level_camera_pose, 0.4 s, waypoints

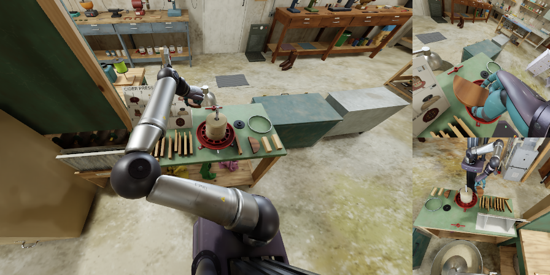R -66 471 574, -12 96 24, 90 1 44, 31, tips 15 15 124, 15 76 125, 6 45 62, -10 42 56, -22 42 51. Base. Camera 771, 0 81 59, 100 0 0
R484618393488596524590501544031t500500500i500500500m500500500r500500500l500500500 B500500500

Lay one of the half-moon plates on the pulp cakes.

R498630381496597525599500513016t503529493i504470492m500499501
